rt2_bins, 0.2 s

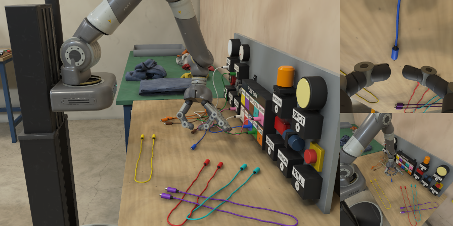R 475 13 73, -10 -31 -94, 90 -42 5, 16, tips 0 -20 158, 30 125 157, 0 19 160, -30 124 157. Base. Camera 294 -1254 573, 6 95 -32, 100 -7 -1

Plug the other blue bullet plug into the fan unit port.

0 128 127 126 128 128 127 229 128 128 128 128 128 128 128 128 128 128 128 128 128 128 128
